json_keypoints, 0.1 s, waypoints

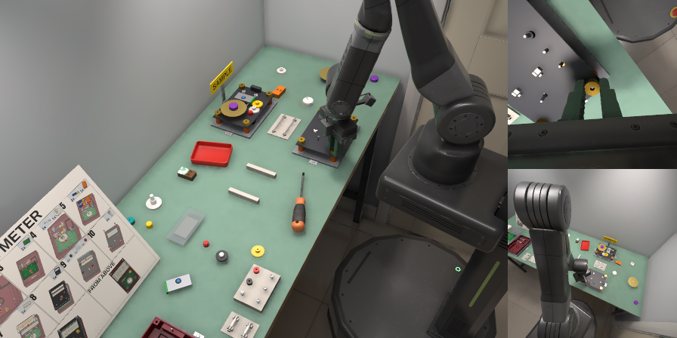R 325 71 53, 0 0 -100, -90 45 0, 18. Base. Camera -84 889 947, 45 -51 -73, -79 -61 -5
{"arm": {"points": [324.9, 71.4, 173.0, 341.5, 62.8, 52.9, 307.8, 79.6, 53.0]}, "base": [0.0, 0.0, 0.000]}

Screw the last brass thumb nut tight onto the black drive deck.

{"arm": {"points": [325.2, 72.1, 173.3, 335.9, 60.0, 53.3, 313.8, 83.9, 53.4]}, "base": [-0.1, 0.2, 0.000]}
